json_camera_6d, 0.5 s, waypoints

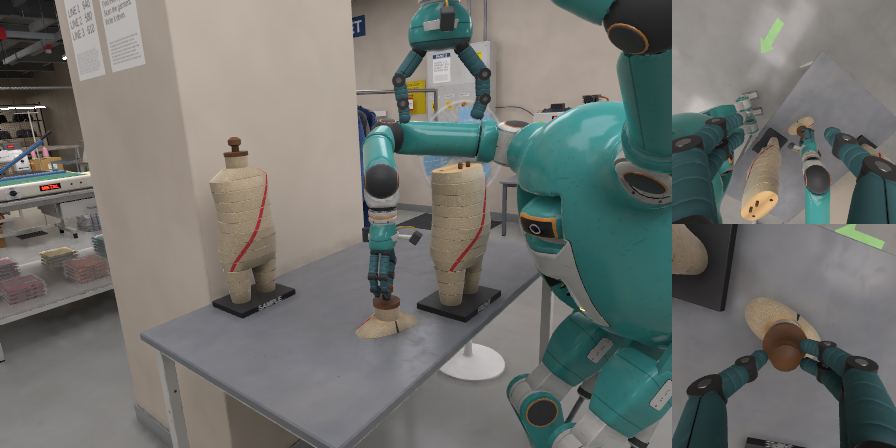R 109 137 988, 6 97 24, -38 25 -89, 35, tips 0 -27 145, 12 25 146, -12 25 146. L 158 -170 674, 7 97 25, -99 3 16, 89, tips 0 54 146, 12 -52 147, -12 -53 147. Base. Camera 1195, -7 -97 -24
{"right": {"position": [0.109, 0.137, 0.988], "rotation": [0.923, 0.036, -0.383, -0.380, 0.251, -0.891], "gripper": 0.035, "thumb": [0.000, -0.027, 0.145], "index": [0.012, 0.025, 0.146], "middle": [-0.012, 0.025, 0.146]}, "left": {"position": [0.158, -0.170, 0.674], "rotation": [-0.144, 0.254, -0.956, -0.987, 0.029, 0.157], "gripper": 0.089, "thumb": [0.000, 0.054, 0.146], "index": [0.012, -0.052, 0.147], "middle": [-0.012, -0.053, 0.147]}, "base": [0.000, 0.000, 0.000]}

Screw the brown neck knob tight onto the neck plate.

{"right": {"position": [0.108, 0.138, 0.987], "rotation": [0.727, -0.218, 0.652, 0.683, 0.131, -0.718], "gripper": 0.035, "thumb": [0.000, -0.027, 0.145], "index": [0.012, 0.026, 0.146], "middle": [-0.012, 0.024, 0.146]}, "left": {"position": [0.157, -0.170, 0.674], "rotation": [-0.144, 0.254, -0.956, -0.987, 0.029, 0.157], "gripper": 0.090, "thumb": [0.000, 0.055, 0.146], "index": [0.012, -0.053, 0.147], "middle": [-0.012, -0.053, 0.147]}, "base": [0.000, 0.000, 0.000]}
